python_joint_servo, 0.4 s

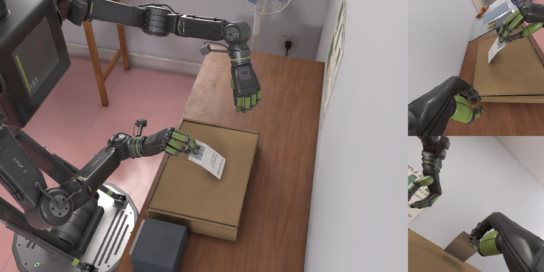R joints 38 18 -88 94 -70 -83 103, 512 0 132, 94 1 -33, 33 0 94, 0, tips 15 41 124, 24 52 126, 6 51 126, -10 43 56, -22 42 51. L joints 60 32 -44 66 76 -77 -41, 600 208 133, -2 5 -100, -50 87 6, 10, tips 16 -34 124, 21 -59 126, 4 -59 126, -13 -60 122, -28 -62 109. Torso joints 410. Base. Camera 734 -757 1041, -17 66 -73, 97 25 0
right.servo_j([0.659, 0.311, -1.538, 1.641, -1.228, -1.450, 1.792])
right.gripper.move(0.000)
right.move_thumb(0.015, 0.041, 0.124)
right.move_index(0.024, 0.052, 0.126)
right.move_middle(0.006, 0.051, 0.126)
right.move_ring(-0.010, 0.043, 0.056)
right.move_little(-0.022, 0.042, 0.051)
left.servo_j([1.043, 0.558, -0.767, 1.152, 1.328, -1.343, -0.715])
left.gripper.move(0.010)
left.move_thumb(0.016, -0.034, 0.124)
left.move_index(0.021, -0.059, 0.126)
left.move_middle(0.004, -0.059, 0.126)
left.move_ring(-0.013, -0.060, 0.122)
left.move_little(-0.028, -0.062, 0.109)
torso.move(0.410)
base.move(0.000, 0.000, 0.000)

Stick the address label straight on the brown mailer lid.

right.servo_j([0.663, 0.304, -1.534, 1.619, -1.226, -1.441, 1.803])
right.move_thumb(0.016, 0.053, 0.120)
right.move_index(0.022, 0.045, 0.123)
right.move_middle(0.006, 0.045, 0.123)
right.move_ring(-0.011, 0.043, 0.056)
right.move_little(-0.021, 0.041, 0.051)
left.servo_j([1.043, 0.506, -0.788, 1.184, 1.284, -1.327, -0.639])
left.move_thumb(0.015, -0.034, 0.124)
left.move_index(0.021, -0.060, 0.126)
